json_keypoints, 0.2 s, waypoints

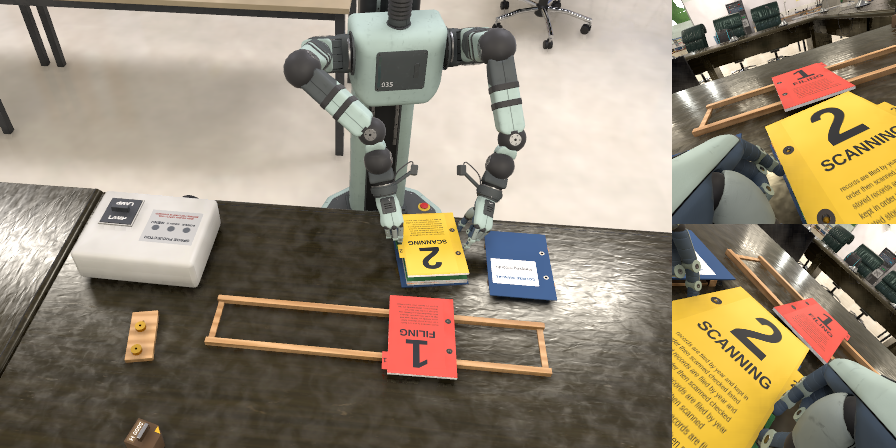R 584 -74 46, -2 21 -98, 100 -2 -3, 8, tips 11 25 104, 13 54 105, 5 37 61, -8 34 54. L 604 81 44, -1 -53 -85, -100 0 2, 34, tips 5 -10 104, 10 -75 105, 5 -37 61, -8 -34 55. Base. Camera 1647 -349 1170, -70 8 -71, 11 99 0
{"right": {"points": [586.9, -98.5, 163.4, 570.3, -73.4, 46.4, 597.9, -74.0, 45.7], "thumb": [11.2, 24.9, 104.1], "index": [12.6, 53.7, 105.2], "middle": [5.4, 36.6, 61.1], "ring": [-8.3, 33.7, 54.3]}, "left": {"points": [605.8, 144.0, 146.2, 577.1, 80.7, 44.7, 631.0, 80.9, 43.6], "thumb": [5.5, -9.7, 104.0], "index": [9.9, -75.4, 105.0], "middle": [5.1, -36.9, 60.9], "ring": [-8.4, -33.7, 54.5]}, "base": [0.0, 0.0, 0.000]}

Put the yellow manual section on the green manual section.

{"right": {"points": [586.3, -90.4, 163.6, 570.0, -63.7, 47.0, 596.7, -63.8, 46.3], "thumb": [12.4, 25.1, 104.2], "index": [13.0, 53.5, 105.3], "middle": [5.3, 36.6, 61.0], "ring": [-8.3, 33.7, 54.9]}, "left": {"points": [604.2, 136.1, 144.4, 575.6, 71.8, 43.9, 626.7, 71.1, 42.8], "thumb": [12.3, -10.1, 104.8], "index": [12.2, -70.4, 105.6], "middle": [5.1, -36.8, 61.4], "ring": [-8.3, -33.7, 54.9]}, "base": [0.0, -0.1, 0.000]}
